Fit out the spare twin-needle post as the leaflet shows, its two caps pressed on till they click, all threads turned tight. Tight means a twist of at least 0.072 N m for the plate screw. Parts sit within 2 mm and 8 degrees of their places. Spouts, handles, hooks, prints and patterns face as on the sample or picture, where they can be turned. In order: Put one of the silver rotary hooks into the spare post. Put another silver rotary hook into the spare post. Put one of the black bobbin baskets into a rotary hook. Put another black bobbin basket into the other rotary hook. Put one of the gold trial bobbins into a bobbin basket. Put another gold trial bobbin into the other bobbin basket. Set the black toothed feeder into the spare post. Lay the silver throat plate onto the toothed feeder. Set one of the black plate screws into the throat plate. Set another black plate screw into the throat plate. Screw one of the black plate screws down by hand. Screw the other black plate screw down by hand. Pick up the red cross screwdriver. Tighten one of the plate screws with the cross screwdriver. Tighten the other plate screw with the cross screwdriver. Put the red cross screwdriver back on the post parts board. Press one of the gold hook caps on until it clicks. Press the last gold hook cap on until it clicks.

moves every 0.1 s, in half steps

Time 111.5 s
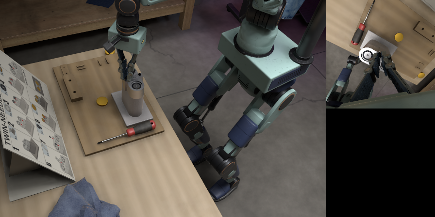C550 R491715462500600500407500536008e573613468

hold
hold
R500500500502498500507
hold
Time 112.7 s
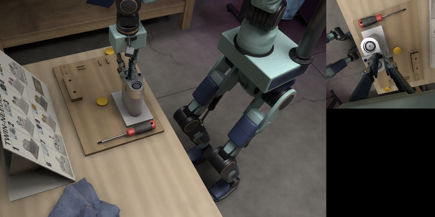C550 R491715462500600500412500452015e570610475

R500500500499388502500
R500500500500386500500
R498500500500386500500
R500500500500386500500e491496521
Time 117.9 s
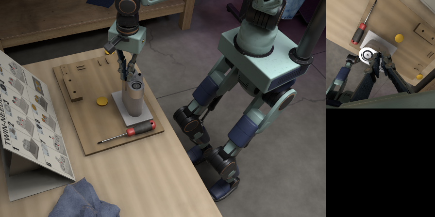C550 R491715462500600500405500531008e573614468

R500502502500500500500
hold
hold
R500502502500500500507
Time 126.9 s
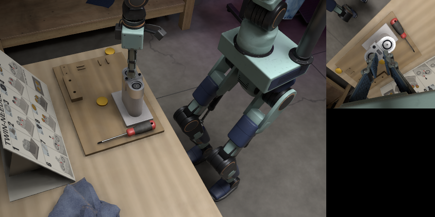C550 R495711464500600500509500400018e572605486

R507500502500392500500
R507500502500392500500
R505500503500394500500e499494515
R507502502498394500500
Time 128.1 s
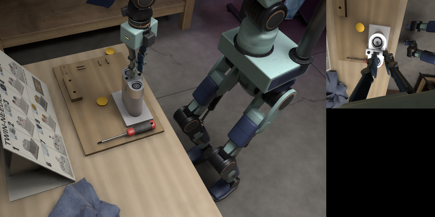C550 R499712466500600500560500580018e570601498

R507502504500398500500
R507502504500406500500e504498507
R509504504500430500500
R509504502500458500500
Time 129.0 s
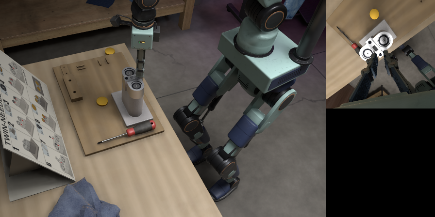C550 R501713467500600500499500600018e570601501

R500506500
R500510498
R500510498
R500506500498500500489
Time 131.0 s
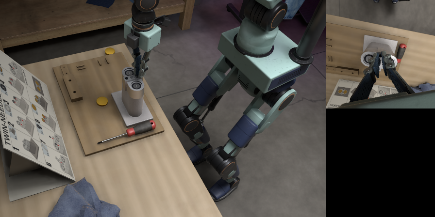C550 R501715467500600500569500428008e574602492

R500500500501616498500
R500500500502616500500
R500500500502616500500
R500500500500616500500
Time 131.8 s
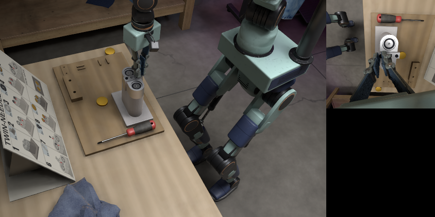C550 R501715467500600500419500442008e577604483

R500500500502616500500
R500500500500616500500
R500500500500616500500
R500500500500616500500
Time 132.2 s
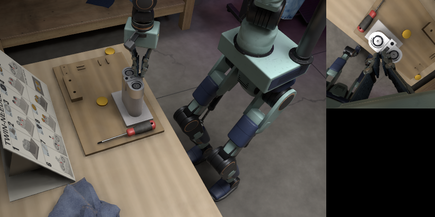C550 R501715467500600499403500524008e579606477

R500500500502614500500e514520457
R500500500502606500500
R500500498502566500500
R500500500500524500500
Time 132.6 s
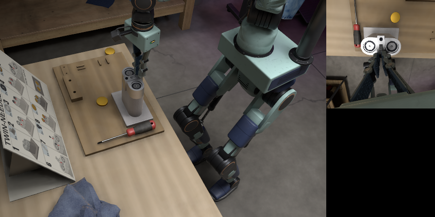C550 R501715467500600500435500576008e581609470

R500500500500504500500
hold
R500500500500500500507
hold
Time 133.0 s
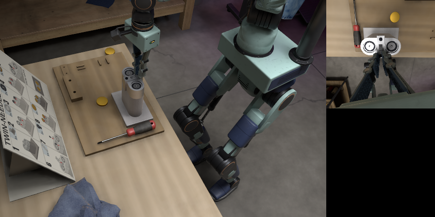C550 R501715467500600500435500576014e582609469

hold
hold
R500500500500492500500
R500500500500452500500
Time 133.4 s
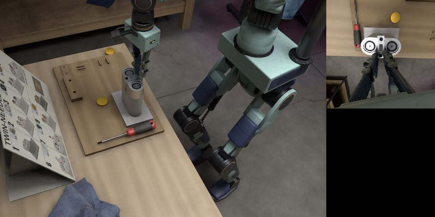C550 R501715467500600500430500572015e581609470

R500500500500408500500
R500500500500390500500
R500498500498386500500
R500498500498384500500
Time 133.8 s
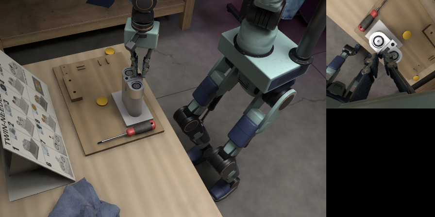C550 R501715467500600500400500510015e579606477

R500500500498384500500
R500500500499384502500
R500500500500384502500
R500500500500386500500
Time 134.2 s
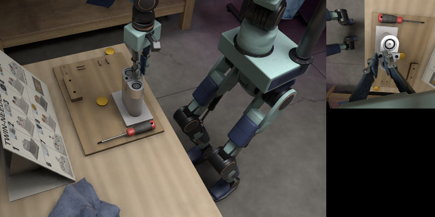C550 R501715467500600500428500430015e577603484

R500500498500386500500
R500500500498384500500
R500500502498386500500e493496514
R500500502500386500500
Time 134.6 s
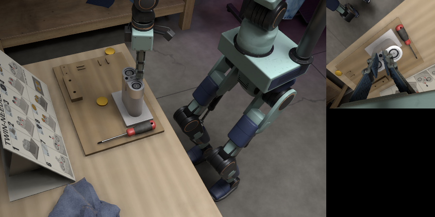C550 R501715467500600499516499401015e575602488

R502500500500384500500
R500500500500384500500
R500500500500384500500
R500500498500384500500
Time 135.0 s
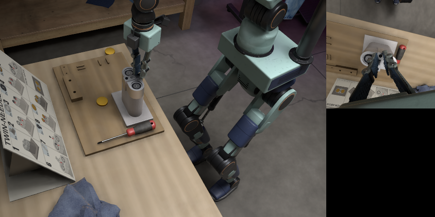C550 R501715467500600500586500448015e573602492

R500500500498386500500
R500500500498386500500
R500500500498386500500
R500500500500384500500
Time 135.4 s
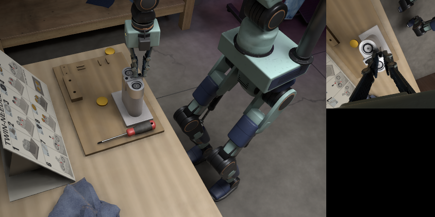C550 R501715467500600500598500520015e572601496

R498500500500384502500
R500500500498384500500
R500500500498386500500
R500500500498384500500
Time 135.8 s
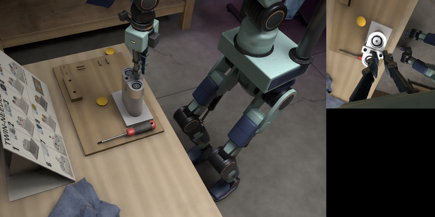C550 R501715467500600499539500592015e570601499

R500500500500394500500
R500500500500434500500e500500502
R500500500500474500500
hold
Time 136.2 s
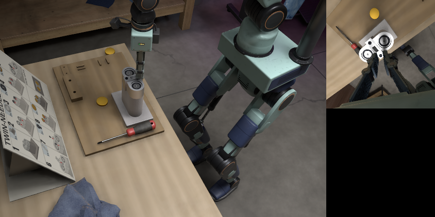C550 R501715467500600500498500600015e569601500

hold
R500502500500502500492
R500502500500508500500
R500502500500548500500
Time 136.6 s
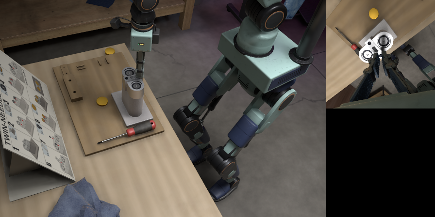C550 R501715467500600500501500600009e569601500

R500500500500590500500
R500500500500610500500
R500500500502612500500
R500500500502614500500
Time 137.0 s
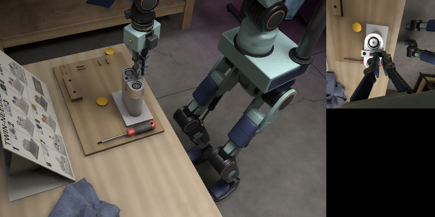C550 R501715467500600500575500566008e571601498

R500500500502614500500
R500500500500614500500
R500500500500612500500
R500500500500614500500
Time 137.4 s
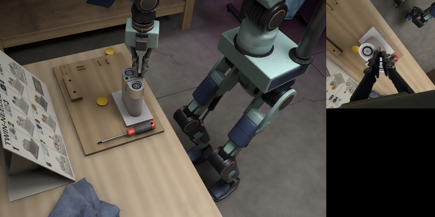C550 R501715467500600500599500487008e572601495

R500500500501614498500
R500500500501614498500e507504478
R500500500500612500500
R500500500500614500500
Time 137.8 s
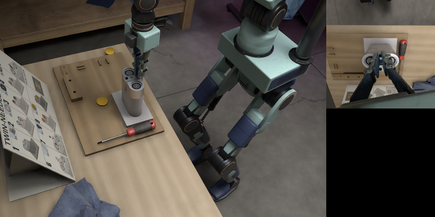C550 R501715467500600499556500417008e574602491

R500500500502614500500
R500500500502614500500
R500500500500612500500
R500500500500612500500
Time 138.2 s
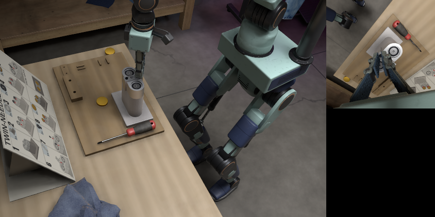C550 R501715467500600500475500403008e575603488

R500500500500614498500e509506471
R500500500500614500500
R500500500502614500500
R500500500502612500500
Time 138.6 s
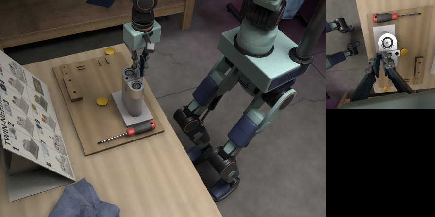C550 R501715467500600500411500455008e577604482

R500500500500614500500
R500500500500614500500
R500500500502606500500
R500500500502566500500
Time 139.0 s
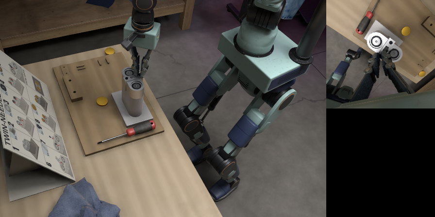C550 R501715467500600500405500530008e579606476

R500500500500524500500
hold
hold
R500500500500500500507
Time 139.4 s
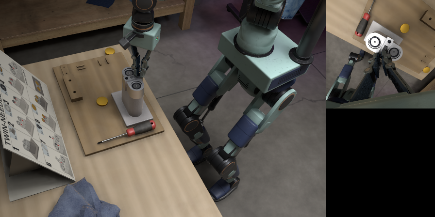C550 R501715467500600500406500535008e580606475

hold
hold
hold
R500500500500474500500
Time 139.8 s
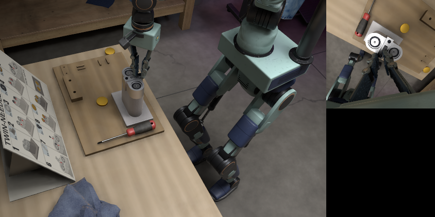C550 R501715467500600500405500533015e580606475

R500500500500430500500
R500500500500398500500
R500500500498388500500
R500500500498386500500
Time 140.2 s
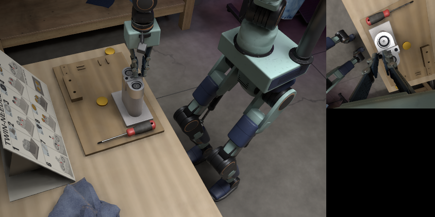C550 R501715467500600500404500471015e578604480

R500500500500386500500e495494522
R500500500500388500500
R500500500498386500500
R500500500498386500500
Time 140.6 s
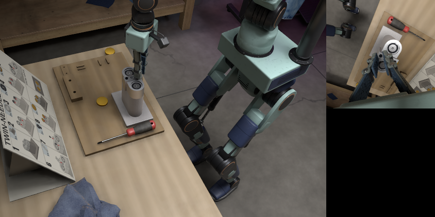C550 R501715467500600500459500409015e576603486

R500500500498388500500
R500500500500386500500
R500500500500386500500
R500500500498388500500
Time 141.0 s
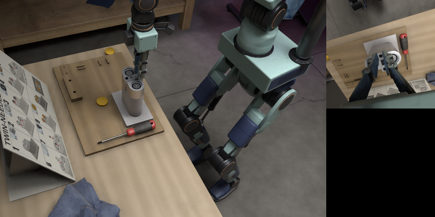C550 R501715467500600500551500414015e574602490

R500500500498386500500
R500500500500388500500
R500500500500388500500
R500500500498386500500e497498511
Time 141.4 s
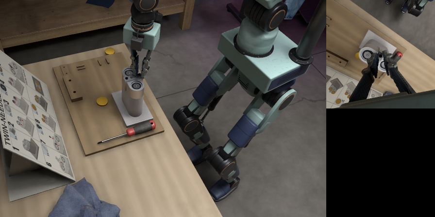C550 R501715467500600500598500481015e572602494

R500500500498388500500
R500500498499386502500
R500500500499386502500
R500500502500388500500
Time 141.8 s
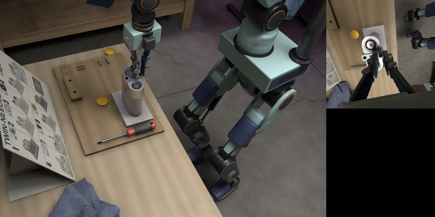C550 R501715467500600500580501561015e571601497

R500500500500388500500
R500500500500386500500
R500500500498386500500
R500500500498412500500
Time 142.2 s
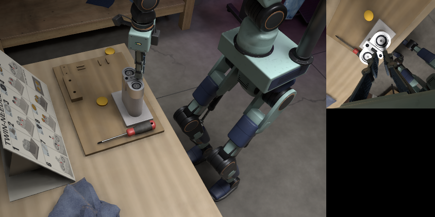C550 R501715467500600500509500600015e569601500

R500500500500456500500
R500500500
hold
hold
R500500500500502500492
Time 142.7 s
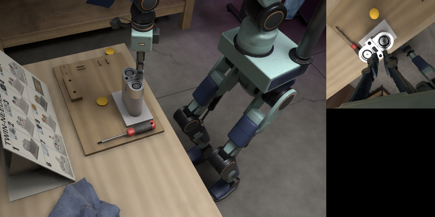C550 R501715467500600500499500600015e569601501

R500502500
R500502500500500500500
hold
R500502500500526500500
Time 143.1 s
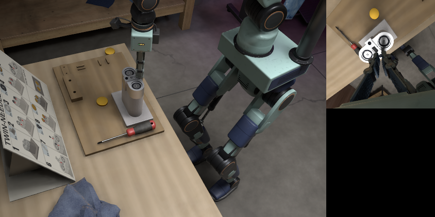C550 R501715467500600500499500600008e569601501

R500502500500570500500
R500502500500602500500
R500502500500614500500
R500502500502614500500
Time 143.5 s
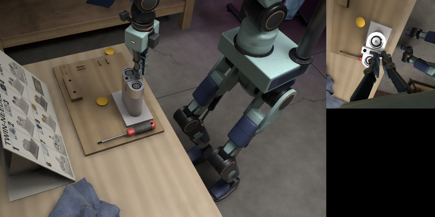C550 R501715467500600499552501586008e570601499

R500500500501614498500e507502478
R500500500500616498500
R500500500500616500500
R500500500502614500500
